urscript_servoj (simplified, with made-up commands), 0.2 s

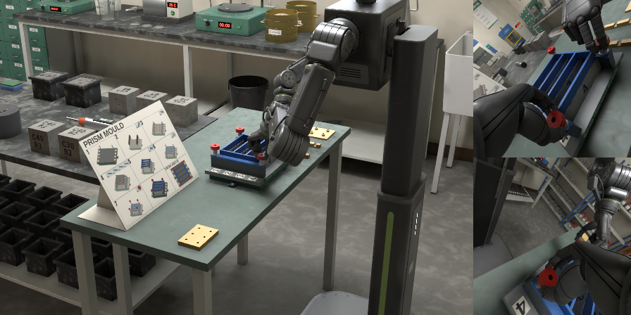R joints 48 46 -87 105 87 -49 -62, 343 -89 919, 0 -1 -100, -32 95 -1, 24, tips 11 21 104, 20 56 105, 5 57 105, -8 34 54, -18 33 49. L joints 6 41 -56 124 1 -64 45, 343 90 919, 0 0 -100, -92 40 0, 24, tips 13 -21 104, 20 -57 105, 5 -58 105, -8 -34 55, -18 -33 50. Torso joints 902. Base. Camera -555 1891 1815, 44 -80 -41, -88 -48 -1
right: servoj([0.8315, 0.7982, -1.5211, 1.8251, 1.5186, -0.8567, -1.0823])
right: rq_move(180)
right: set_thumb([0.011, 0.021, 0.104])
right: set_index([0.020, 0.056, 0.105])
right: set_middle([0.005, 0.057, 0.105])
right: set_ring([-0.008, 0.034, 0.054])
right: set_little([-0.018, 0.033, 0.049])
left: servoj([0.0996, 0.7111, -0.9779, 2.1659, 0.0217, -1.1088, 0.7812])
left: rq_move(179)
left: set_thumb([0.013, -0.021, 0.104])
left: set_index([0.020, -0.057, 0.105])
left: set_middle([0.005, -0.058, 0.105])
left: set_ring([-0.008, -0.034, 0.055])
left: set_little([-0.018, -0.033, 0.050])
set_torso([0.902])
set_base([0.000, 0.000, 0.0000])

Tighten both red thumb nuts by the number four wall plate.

right: servoj([0.6652, 0.8923, -1.4314, 1.9912, 0.9767, -0.6661, -0.2695])
right: rq_move(230)
right: set_thumb([0.016, 0.048, 0.094])
right: set_index([0.018, 0.042, 0.100])
right: set_middle([0.004, 0.043, 0.099])
right: set_ring([-0.008, 0.034, 0.052])
right: set_little([-0.017, 0.033, 0.047])
left: servoj([0.3760, 0.8670, -1.1746, 2.0879, 0.5303, -0.7917, 0.2223])
left: rq_move(234)
left: set_thumb([0.017, -0.056, 0.087])
left: set_index([0.018, -0.041, 0.099])
left: set_middle([0.004, -0.041, 0.097])
left: set_ring([-0.008, -0.034, 0.052])
left: set_little([-0.017, -0.033, 0.048])
set_base([0.000, 0.000, 0.0001])
